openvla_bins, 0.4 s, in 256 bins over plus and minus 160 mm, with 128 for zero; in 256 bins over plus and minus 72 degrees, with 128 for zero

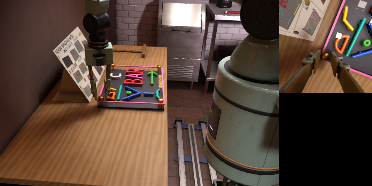R -183 5 1282, -2 87 48, 98 -8 19, 35. Base. Camera 694, 2 -88 -48

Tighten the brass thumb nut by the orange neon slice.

128 128 128 129 74 98 51 128 128 128
